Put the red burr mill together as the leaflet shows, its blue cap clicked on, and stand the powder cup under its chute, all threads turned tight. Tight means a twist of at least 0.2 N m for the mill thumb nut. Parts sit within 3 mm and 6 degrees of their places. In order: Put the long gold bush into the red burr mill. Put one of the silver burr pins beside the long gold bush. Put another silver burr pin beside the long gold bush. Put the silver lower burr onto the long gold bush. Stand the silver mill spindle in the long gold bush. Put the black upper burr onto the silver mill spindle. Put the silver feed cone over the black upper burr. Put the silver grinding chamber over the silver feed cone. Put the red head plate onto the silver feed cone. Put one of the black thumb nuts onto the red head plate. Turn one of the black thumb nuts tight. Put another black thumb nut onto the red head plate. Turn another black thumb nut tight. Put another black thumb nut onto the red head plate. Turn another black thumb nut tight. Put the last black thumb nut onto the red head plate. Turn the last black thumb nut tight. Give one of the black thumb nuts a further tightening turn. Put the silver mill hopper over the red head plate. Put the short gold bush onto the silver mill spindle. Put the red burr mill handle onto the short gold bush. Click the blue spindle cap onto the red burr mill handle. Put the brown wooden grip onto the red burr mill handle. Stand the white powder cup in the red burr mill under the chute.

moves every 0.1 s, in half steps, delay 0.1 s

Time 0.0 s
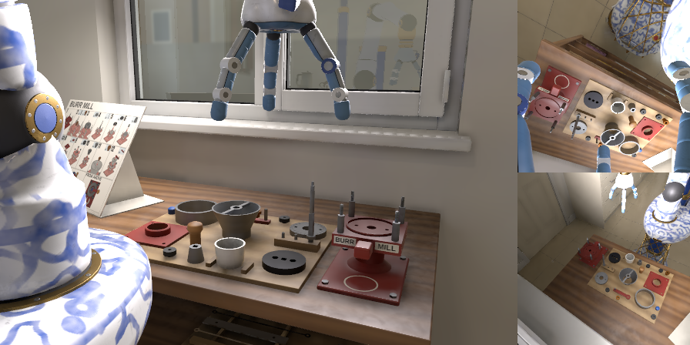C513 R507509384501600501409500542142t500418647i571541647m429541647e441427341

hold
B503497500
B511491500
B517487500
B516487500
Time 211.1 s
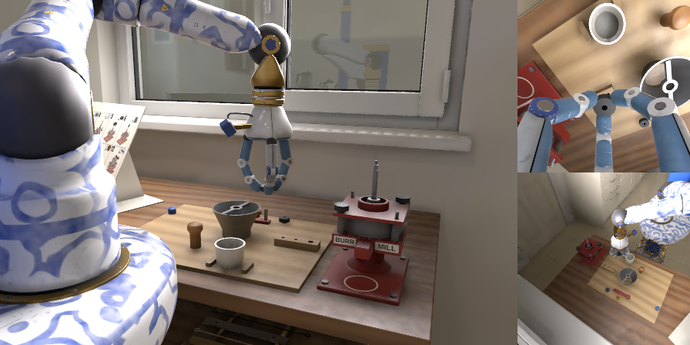C513 R513548445500600500460500591018t500484646i515509646m485509645e433466431

R593480509502412498500e592484499
R597484508502412500500e594492497
R597488508502416500500e594500495
R597494508502430498500e592510495
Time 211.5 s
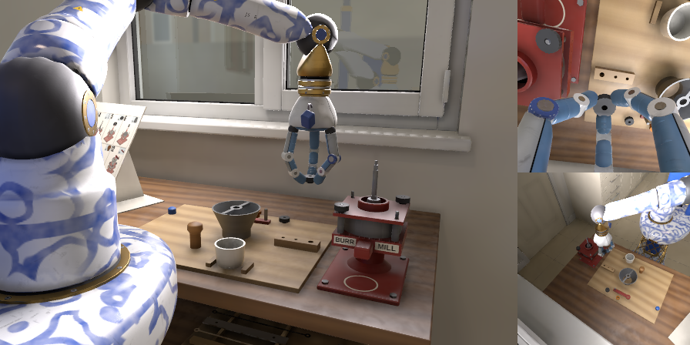C513 R532545446499600500416499555018t500484646i515509646m485509645e454465430

R589504507502450498500e582520496
R567516505502472498500
R541522505
R516516503
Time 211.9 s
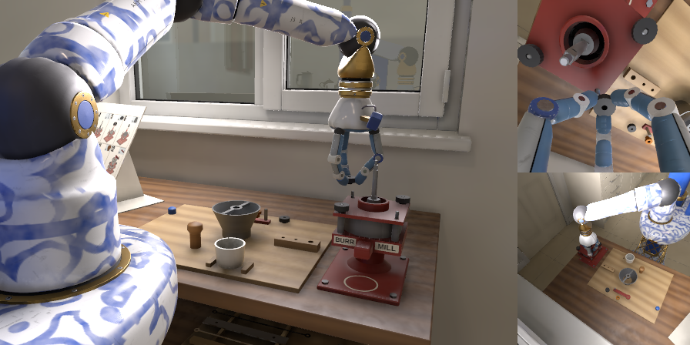C513 R547548448500600500406500533018t500484646i515509646m485509645e469469430

hold
R500502500500500500500
hold
hold
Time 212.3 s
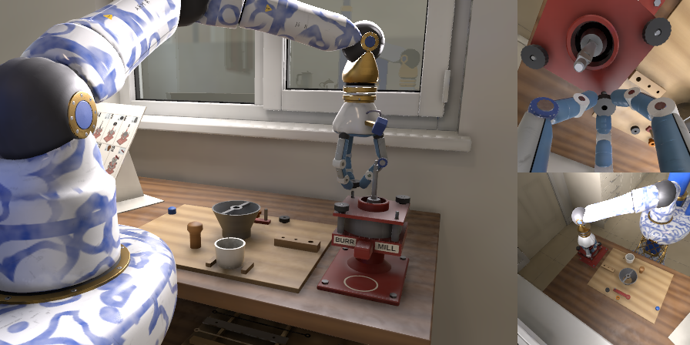C513 R547548448500600500406500533018t500484646i515509646m485509645e469470430

hold
R498502502
R498506502
R498510500
R500510500
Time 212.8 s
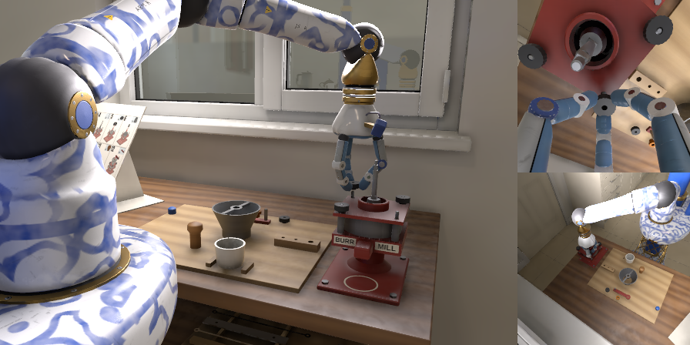C513 R547550448500600501406500533018t500484646i515509646m485509645e469470430

R500510500
R500510500
R500508500
R500508500
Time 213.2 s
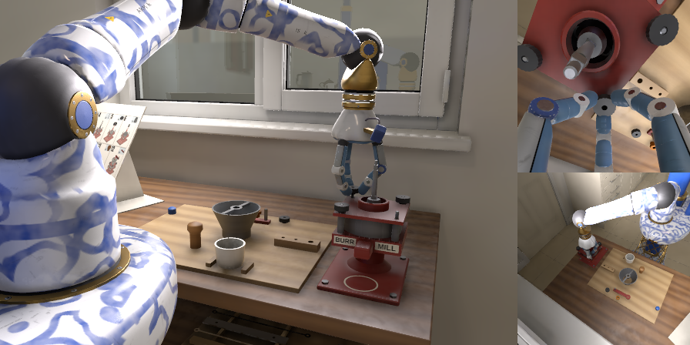C513 R547552448500600501406500533018t500484646i515509646m485509645e469471431

hold
R500502500
hold
hold
R500500500500548500500e493514509
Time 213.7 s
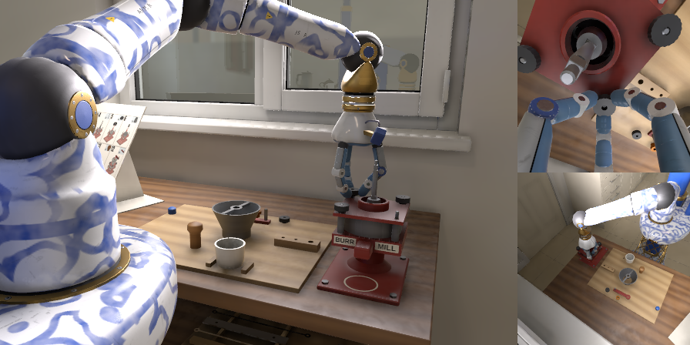C513 R547553448500600500406500533018t500484646i515508646m485509645e470471431

R500500500500598500500
R498500500500618500500i478489486m519487488e489526517
R500500500500618500500
R500500502500618500500e493524513
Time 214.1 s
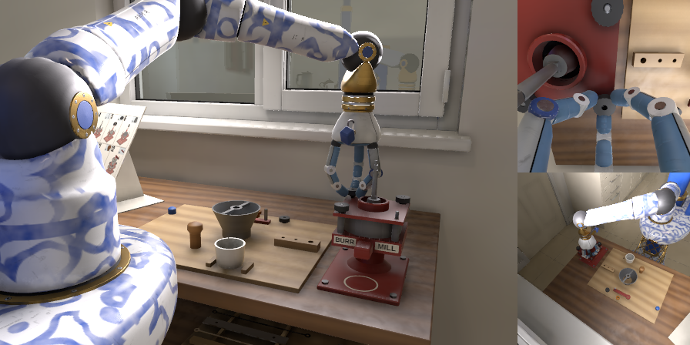C513 R547553448501600500458500591018t500484646i515508646m485509645e467476434

R500500502500618500500
R500500502500618500500e493522511
R500500500500618500500e495526512
R500500500502620500500
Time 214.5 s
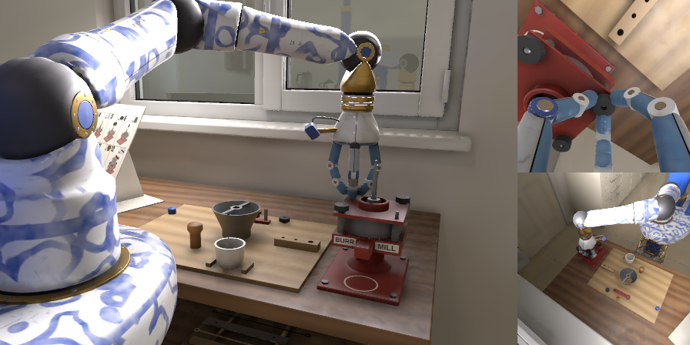C513 R547553448501600500543500590018t500484646i515508646m485508645e466481436

R500500500502618500500e497522508
R500500500500620500500
R502500500500618500500e499524508
R502500500500618500500
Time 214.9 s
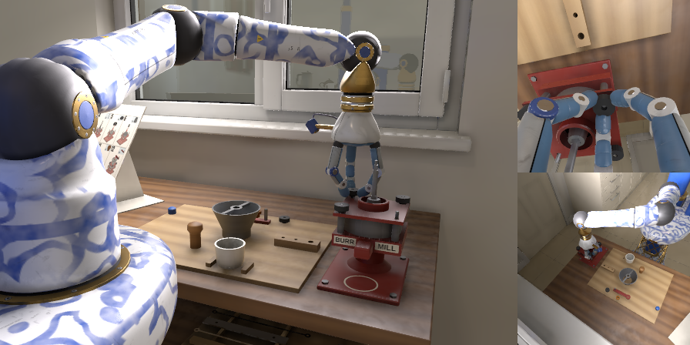C513 R546553448501600500599499513018t500484646i515508646m484508645e465486438

R500500500500618500500e498518506
R500500500502620500500
R500500500500618500500e498518504
R500500498500618500500
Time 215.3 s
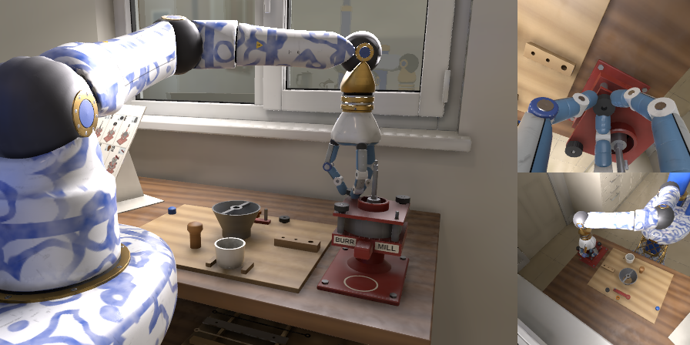C513 R546553448500600501580500440018t500484646i515508646m484508645e465490439

R500500498500620500500e498516504
R500500498500618500500
R500500498500618500500e500516504
R500500498500618500500
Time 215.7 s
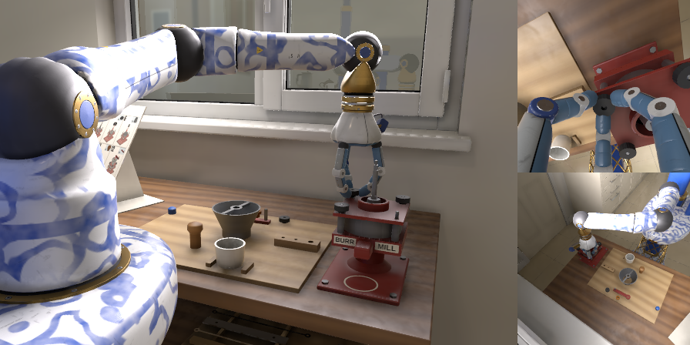C513 R547553448501600501503501400018t500484646i515508646m484508645e465493440

R500500498500620500500e502518504
R500500498500620500500i479489487
R500500500500618500500t500513494i484491491m515491492e498512502
R500500500500618500500t500504498i494497497m505497497
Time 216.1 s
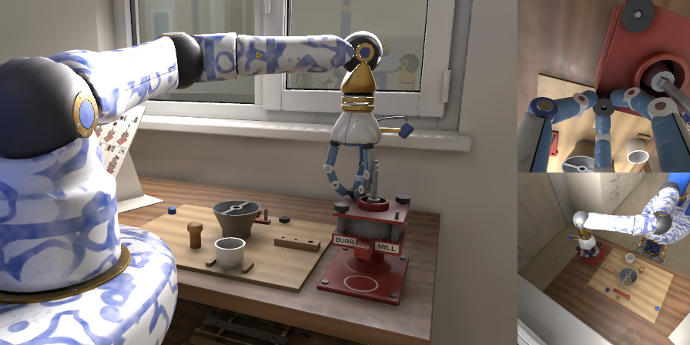C513 R547553448501600501424501435018t500483646i515508645m484508645e465495440

R500500500498608500500t500499500i501500500m499500500e500514502
R498498500496568498500t500499500i501501500m499500500
R500498500494516496500t500498500i501501500m499501500
R500498500492454499500t500498500i501501500m498501500
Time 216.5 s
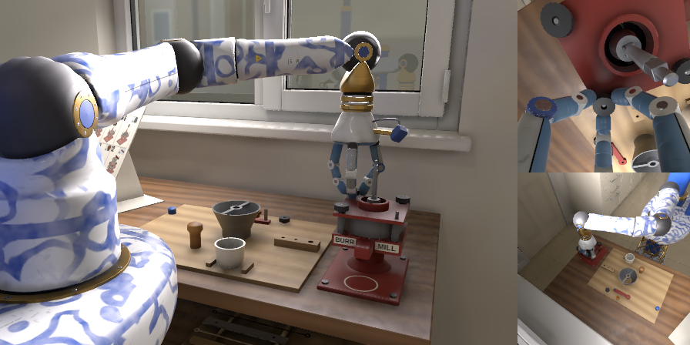C513 R547553448502600498402501480023t500481646i517509646m483509646e465498441

R500500500490404503500t500495500i503502500m496502500e496502500
R500500500492384505500i504503500m496503500
R500500500496382506500t500496500e496490498
R500498500496378506500
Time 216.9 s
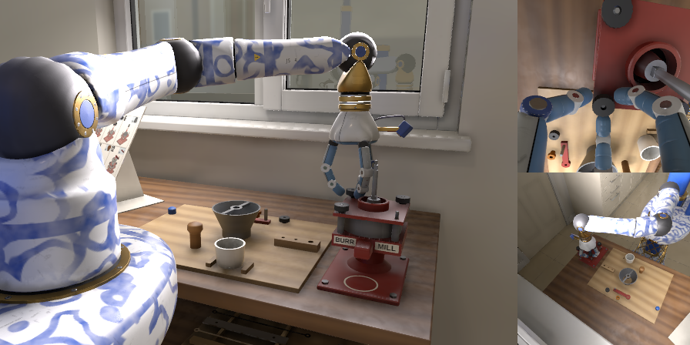C513 R547553448503600494445497416032t500476646i520512646m479512646e464496441

R498498500496380506500e496484498
R500498500497380508500
R500500500497382508500e504488498
R500500500497380508500
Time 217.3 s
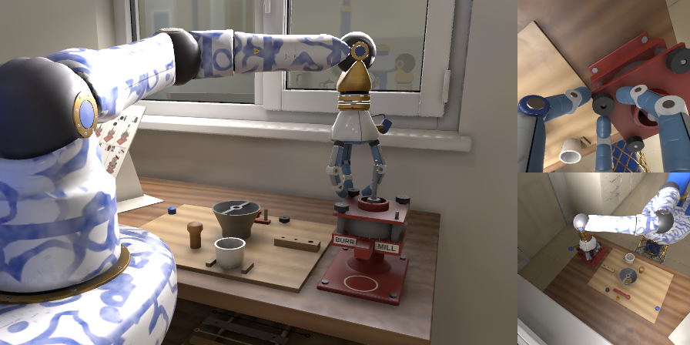C513 R547553448503600494542493409034t500475646i521512646m478513646e464493440

R498500500497380508500e500484496
R500498500499382508500
R500500500499380508500e500484496
R500498500496382506500
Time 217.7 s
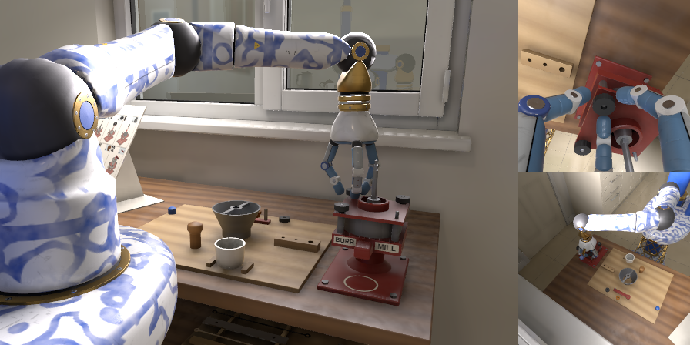C513 R546553448503600494597496476034t500475646i521512646m478513646e464489439

R500500500496380506500
R500500500497380508500e503478492
R500500498497380508500
R500498500497380508500e503480492
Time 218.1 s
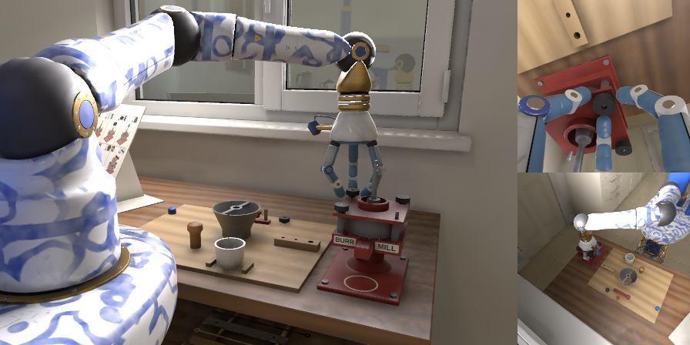C513 R547553448503600494585500552034t500475646i521512646m478513646e465484437

R500498500497382508500
R500500500497380508500e505480492
R500500500496380506500
R500500500496382506500
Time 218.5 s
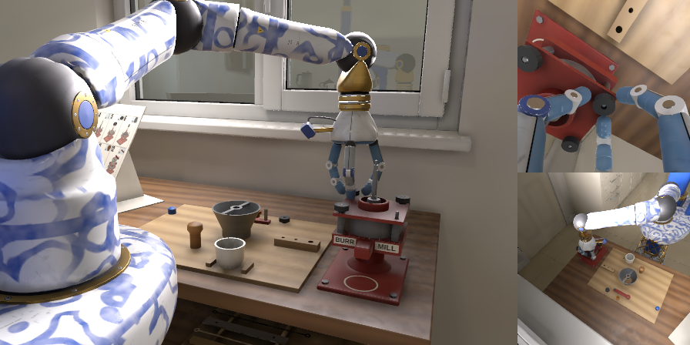C513 R547553448503600494514505599034t500475646i521512646m478513646e466479435

R500498500497380508500e509476487
R500498500497380508500
R500500500497380508500e509476485
R500498498501380508500
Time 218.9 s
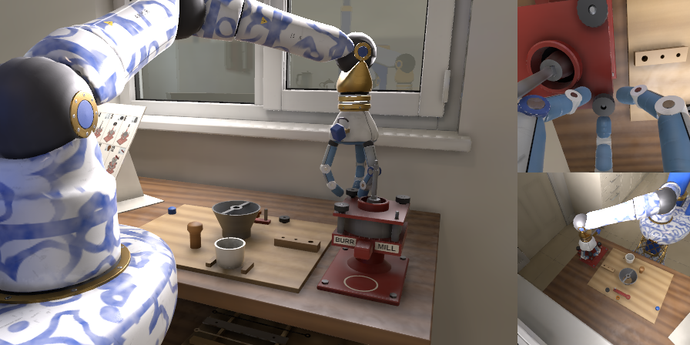C513 R547553448503600494431506572034t500475646i521512646m478513646e468473432

R500500498505388508500t500502500i499499500m501499500e514468479
R500500498508430505500t500504500i497498500m503498500
R500500500508474503500t500504500
R500500500t500504500i497498500m503498500
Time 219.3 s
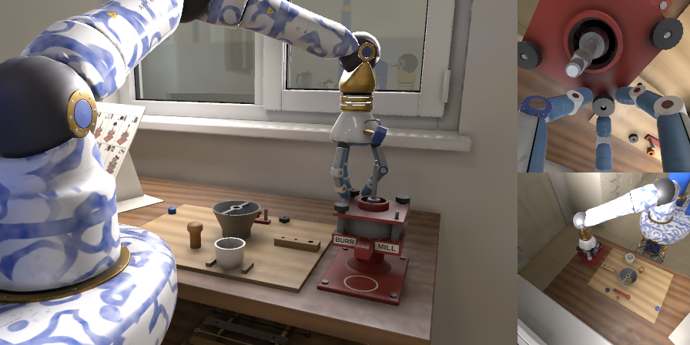C513 R547553448501600500403501526028t500478646i519511646m480511646e471468428

Rt500504500i497498500m503498500
Ri497498500m503498500
Rt500499500i497499500m503498500
R500500500502508500500t500503499i496498499m503498499
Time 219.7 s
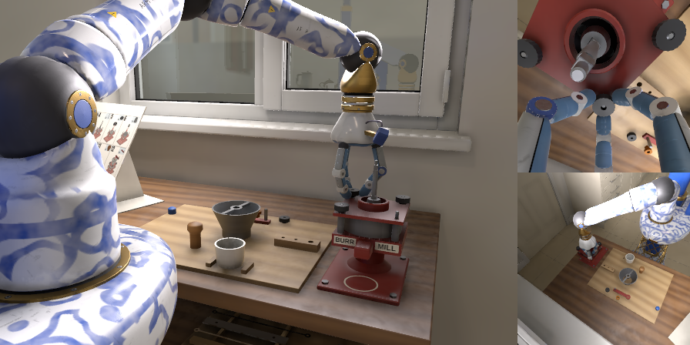C513 R547553448501600500404501527023t500480647i517509646m483509646e471468428

R500500500500550500500t500510495i489494494m511494494
R500500500500594500500t500517492i481490489m518490489e491522515
R500500500500614500500t500515493m518489489
R500498500500618500500m516489491e489528519
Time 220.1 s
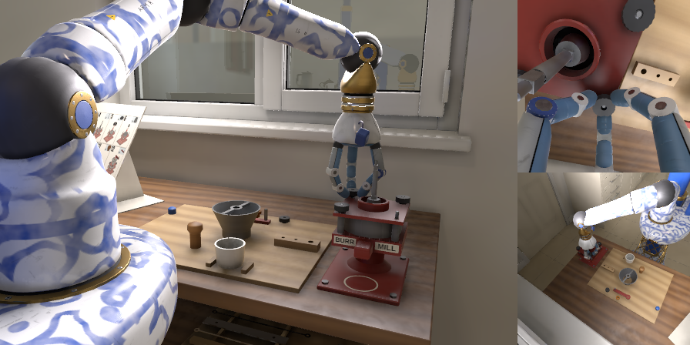C513 R547553448501600501434500575019t500483646i515508645m485509645e469471430

R500498500500620500500
R500498500500618500500t500513494e493524515
R500498500500618500500i483492490m515490491
R500500500500620500500t500512494i484492491e495524512
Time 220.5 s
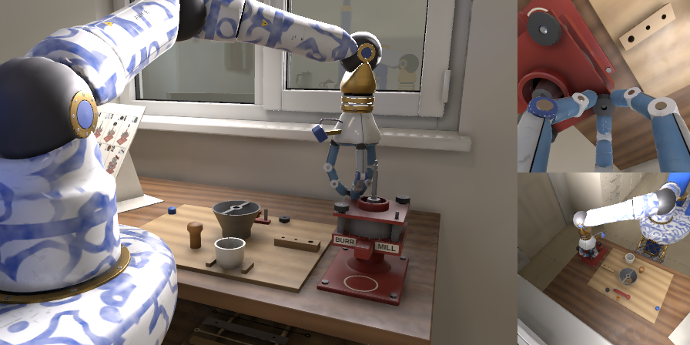C513 R547553448501600500517500599019t500483646i515508645m485509645e467476434

R500500500502618500500m514491491e495528514
R502498500502618500500i484493491m514491492
R502498500500620500500i485493492e497522508
R500498500500620500500
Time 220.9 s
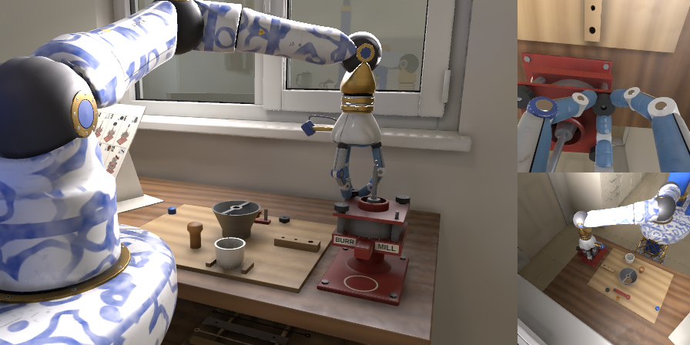C513 R547553448501600500588499548019t500483646i515508645m485509645e466482436

R500498500500618500500e497522508
R500500500502620500500
R500498500500620500500e499522508
R500498500500618500500
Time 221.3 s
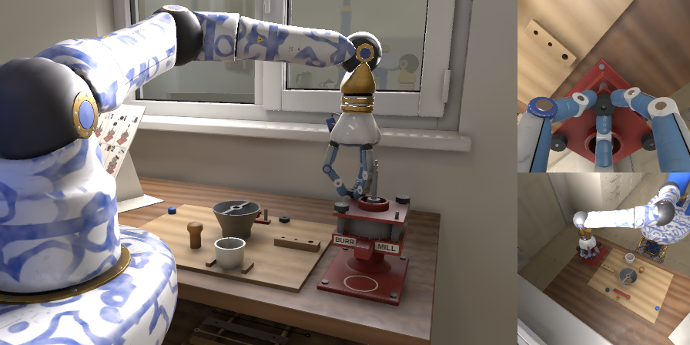C513 R547553448501600500593500463019t500483646i515508645m485509645e466486438

R500500500500618500500e498520506
R500498498502618500500
R500498500500622500500e498516504
R500498500500620500500
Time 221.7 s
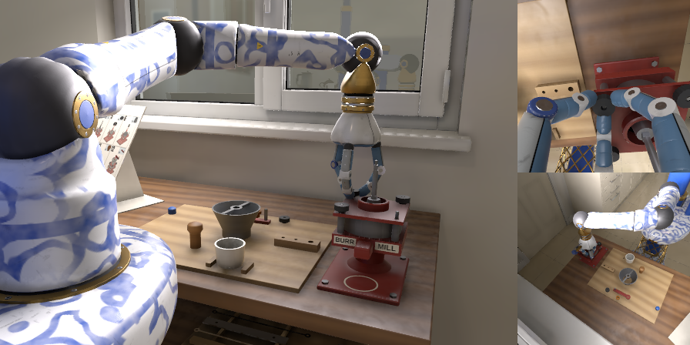C513 R547553448500600501529500404019t500483646i515508645m485509645e465490439

R500498500500618500500e500516504
R500500498500620500500
R500500500500618500500e500518504
R500498500500618500500t500509496i488495494m510493494
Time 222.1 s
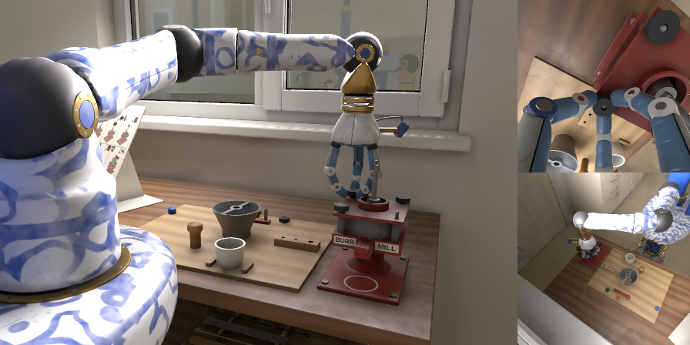C513 R547553448501600501444501417019t500483646i515509646m485509645e465493440

R500498500500620500500t500503499i496498498m504497498e498512502
R500498500500612500500t500499500i501500500m499500500
R500498500496568498500t500499500i501500500m499500500e496512502
R500498500492516497500t500498500i501501500m498501500
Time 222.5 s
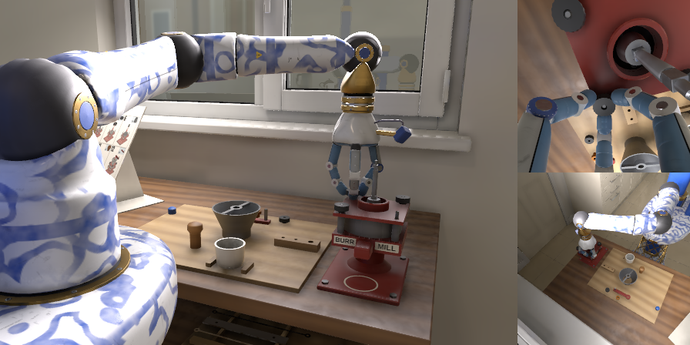C513 R547553448501600500403501477022t500481646i517509646m484510646e465495440

R500498500490454499500t500498500i501502500m498501500
R500500500490404503500t500496500i503502500m497501500e496498500
R500500500492382505500m498501500
R500500500496382506500t500497500i502501500m498501500e496490498
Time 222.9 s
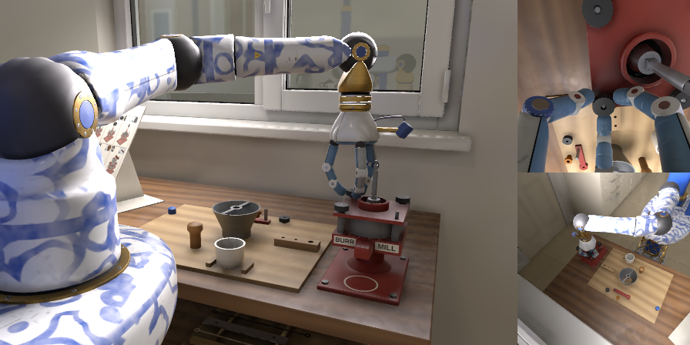C513 R547553448503600494431498428028t500478646i519511646m481512646e464495440

R500498500499380508500t500498500i502501500m498501500
R500498500497380508500e496484496
R500498500496382506500t500499500i501501500
R498500500497378508500m499500501e498484496
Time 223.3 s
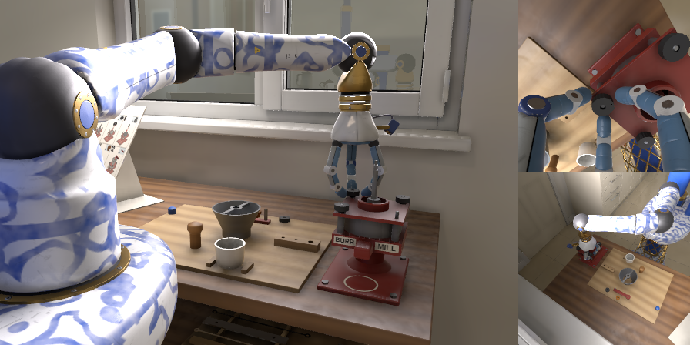C513 R547553448503600494514493401032t500476646i521512646m479512646e464491440

R500500498499382508500
R500500500499380508500e504484496
R500498500496380506500
R500500500496382506500e502480494
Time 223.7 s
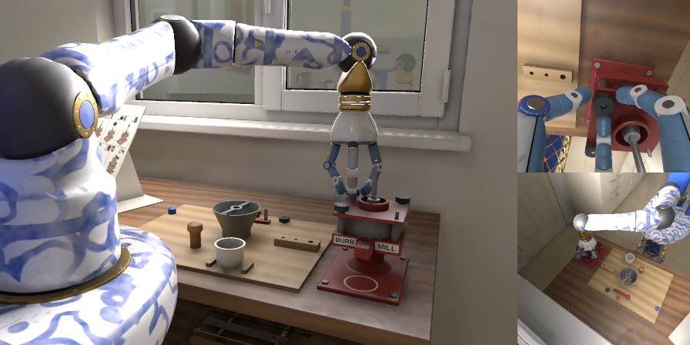C513 R547553448503600494585494448033t500475646i521512646m478512647e464488439

R500498500497380508500
R502498500497380508500e505478492
R500498500497380508500
R500500500497380508500e503480492
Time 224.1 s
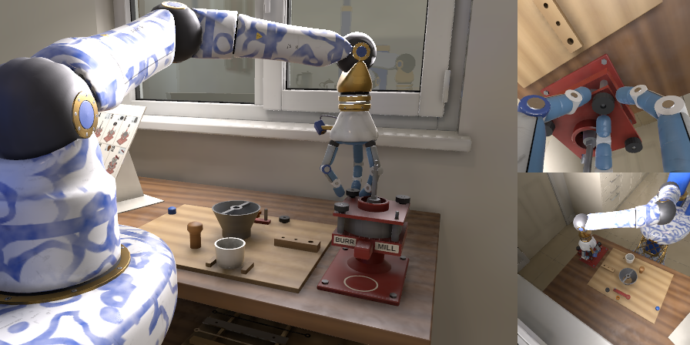C513 R547553448503600494594499535033t500475646i521512646m478512647e465482437

R500500500496380506500
R500500500496380506500e505476490
R500498500497380508500
R500498500497382508500e509476487
